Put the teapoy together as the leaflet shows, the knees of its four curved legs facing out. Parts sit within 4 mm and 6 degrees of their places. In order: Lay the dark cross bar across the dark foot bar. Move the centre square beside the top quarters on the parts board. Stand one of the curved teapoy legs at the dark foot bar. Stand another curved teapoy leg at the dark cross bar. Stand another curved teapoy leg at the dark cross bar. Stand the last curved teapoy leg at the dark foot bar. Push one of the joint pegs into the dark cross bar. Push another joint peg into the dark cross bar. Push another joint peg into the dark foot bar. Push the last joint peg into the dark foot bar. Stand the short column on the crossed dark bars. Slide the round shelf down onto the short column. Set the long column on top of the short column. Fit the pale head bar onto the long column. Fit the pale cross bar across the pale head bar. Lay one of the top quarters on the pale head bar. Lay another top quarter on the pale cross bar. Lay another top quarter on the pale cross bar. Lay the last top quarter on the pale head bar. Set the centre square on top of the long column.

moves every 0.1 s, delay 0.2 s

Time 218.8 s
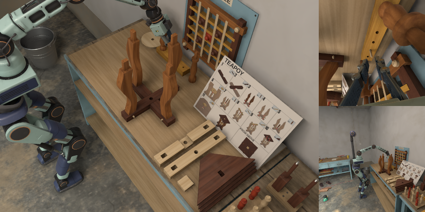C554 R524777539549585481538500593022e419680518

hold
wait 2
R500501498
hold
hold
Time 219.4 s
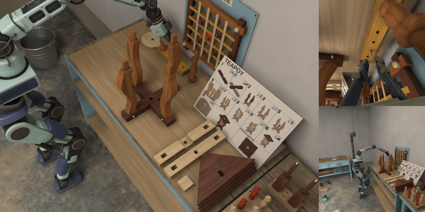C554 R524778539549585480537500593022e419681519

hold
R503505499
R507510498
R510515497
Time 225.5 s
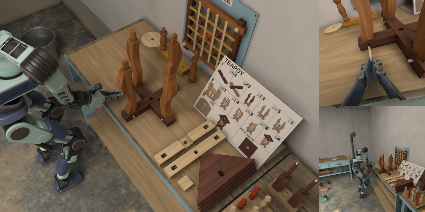C554 R455801483568552552562499421007e408682416

R511500510
R513500510
R513500511
R513500512
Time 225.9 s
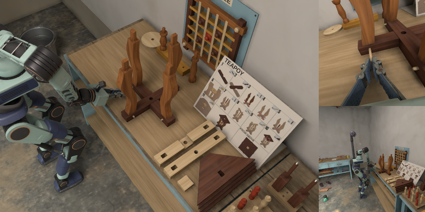C554 R460801486568552552562499421007e411682419

R513500511
R511500509
R507500506
R504500503
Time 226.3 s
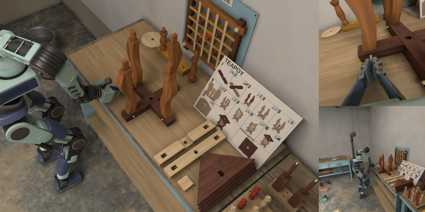C554 R466801491568552552562499421007e414683422

hold
hold
hold
R500500500500500500510
hold
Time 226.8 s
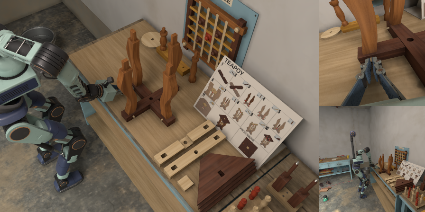C554 R467801492568552552562499421007e415683424

hold
hold
hold
hold
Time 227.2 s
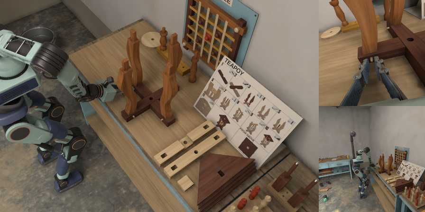C554 R467801492568552552562499421017e415683424

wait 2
R498496498
R494491496e497489502
R489485495498499500500e493481502
R484481498495497499523e491474505
R481479512488491497500e498463525
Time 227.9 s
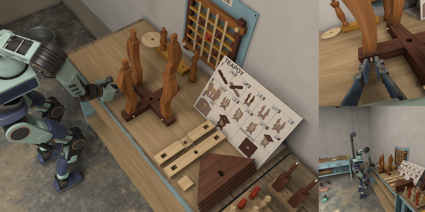C554 R466799491568552552562499421017e414681424

R481480530479484496500
R485482545472478496500
R491484551470474496500
R500485553469472497500
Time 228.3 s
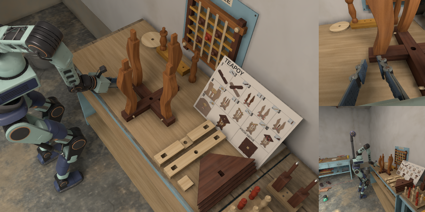C554 R458790497563559550571483432038e413665435

R509485552470472498500
R518484551471472499500
R525483551471470499500
R530481549472469500500
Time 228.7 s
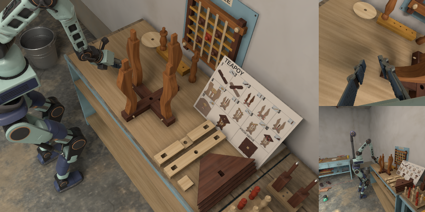C554 R458784519547578541588458479040e409646470

R534479547473468499500
R536476544473466498500e512517523
R537474540474464498500e519524518
R539470534477463498500
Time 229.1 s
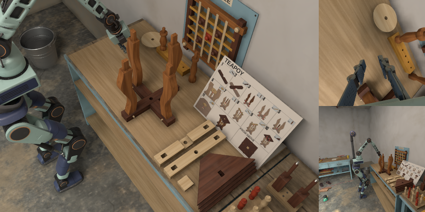C554 R471775540533592523584461538040e405644491

R538469530480462499500
R540469524484460499500
R540472518487461499500
R536477511491467499500
